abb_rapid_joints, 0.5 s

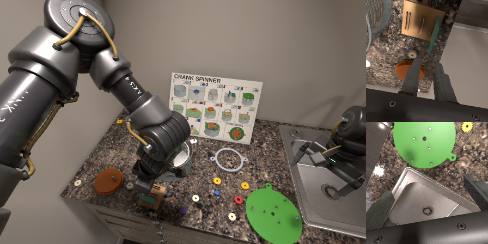R joints 120 47 -126 126 -68 9 -147, 429 -331 214, 0 0 -100, 76 65 0, 110. L joints 110 0 -129 128 -66 1 -68, 378 170 141, 5 33 -94, -99 14 -1, 21. Torso joints 883. Base. Camera 131 10 673, 72 9 -69, 13 -99 0
T_ROB_R: MoveAbsJ [120.2,47.4,-126.4,125.8,-67.8,8.8,-146.7], vmax, fine, tool0;
T_ROB_R: g_MoveTo 110.0;
T_ROB_L: MoveAbsJ [110.1,-0.2,-128.7,128.2,-65.5,1.5,-68.2], vmax, fine, tool0;
T_ROB_L: g_MoveTo 20.7;
Set_torso [882.9];
Set_base [0.0,0.0,0.0];

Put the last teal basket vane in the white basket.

T_ROB_R: MoveAbsJ [120.2,47.5,-126.4,125.8,-67.8,8.8,-146.8], vmax, fine, tool0;
T_ROB_L: MoveAbsJ [106.6,-2.2,-131.1,127.7,-65.3,-2.5,-68.1], vmax, fine, tool0;
